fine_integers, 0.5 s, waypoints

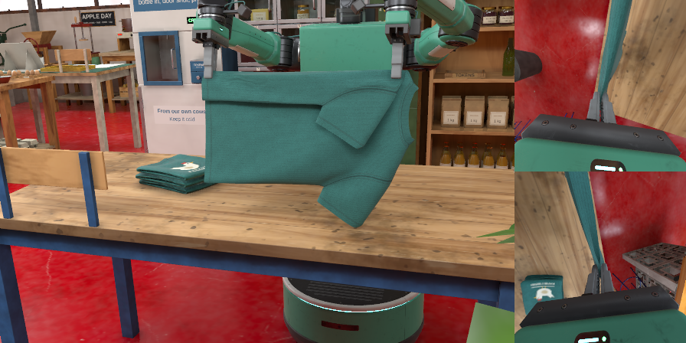R 831 -207 380, 28 0 -96, 96 -1 28, 4. L 831 232 378, 27 -1 -96, -96 1 -27, 4. Base. Camera 2071 340 532, -90 -32 -29, -32 95 -5
83105,-20734,37953,20753,20587,2948,401,83104,23153,37764,-20643,20868,-2951,355,0,0,0

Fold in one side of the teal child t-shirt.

78958,-20661,34791,20687,20680,2827,85,78916,23259,34632,-20698,21022,-2684,133,-2,-10,3
